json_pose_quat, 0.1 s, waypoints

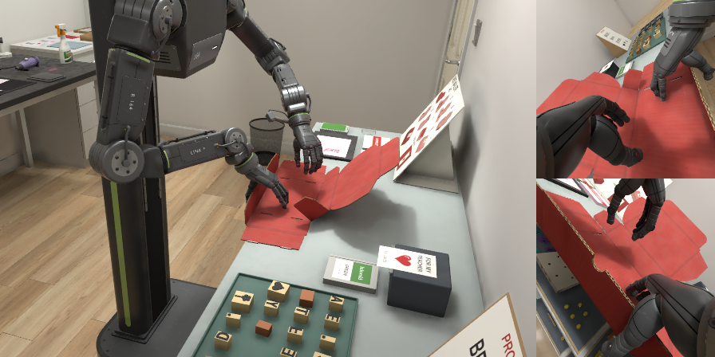R 310 -49 814, 1 1 -100, 96 29 1, 81, tips 13 -6 103, 18 89 104, 4 90 105, -11 90 102, -23 87 86. L 383 72 877, 6 -6 -100, -62 78 -8, 45, tips 13 -11 105, 18 -67 105, 4 -69 106, -11 -68 102, -23 -69 92. Base. Camera 589 -1135 1430, -22 87 -44, 96 27 5
{"right": {"position": [0.310, -0.049, 0.814], "rotation": [0.002, 0.597, 0.802, 0.005], "gripper": 0.081, "thumb": [0.013, -0.006, 0.103], "index": [0.018, 0.089, 0.104], "middle": [0.004, 0.090, 0.105], "ring": [-0.011, 0.090, 0.102], "little": [-0.023, 0.087, 0.086]}, "left": {"position": [0.383, 0.072, 0.877], "rotation": [0.017, -0.332, 0.943, -0.038], "gripper": 0.045, "thumb": [0.013, -0.011, 0.105], "index": [0.018, -0.067, 0.105], "middle": [0.004, -0.069, 0.106], "ring": [-0.011, -0.068, 0.102], "little": [-0.023, -0.069, 0.092]}, "base": [0.000, 0.000, 0.000]}

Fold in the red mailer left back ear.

{"right": {"position": [0.310, -0.049, 0.809], "rotation": [0.002, 0.598, 0.802, 0.003], "thumb": [0.013, -0.006, 0.104], "middle": [0.003, 0.090, 0.106], "little": [-0.024, 0.088, 0.085]}, "left": {"position": [0.388, 0.112, 0.900], "rotation": [0.029, -0.376, 0.924, -0.068], "gripper": 0.042, "thumb": [0.013, -0.013, 0.105], "index": [0.018, -0.066, 0.105], "middle": [0.004, -0.067, 0.106], "ring": [-0.011, -0.066, 0.102], "little": [-0.023, -0.067, 0.092]}, "base": [0.000, 0.001, 0.001]}
